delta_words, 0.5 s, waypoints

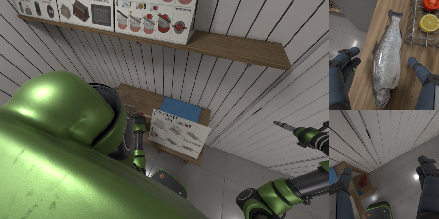R 614 490 207, 49 74 46, 68 0 -73, 126, tips 0 -75 146, 12 74 147, -12 74 147. L -281 844 439, -55 84 4, 20 8 98, 96, tips 0 57 145, 12 -56 146, -12 -56 147. Base. Camera 1822, 0 82 57, 100 0 0

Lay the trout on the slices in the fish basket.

R right 0 tipaway 0t500500500i500500500m500500500 L right 5 down 48 near 4 cw 3 close 8t500498500i500503501m500503500 B500500500
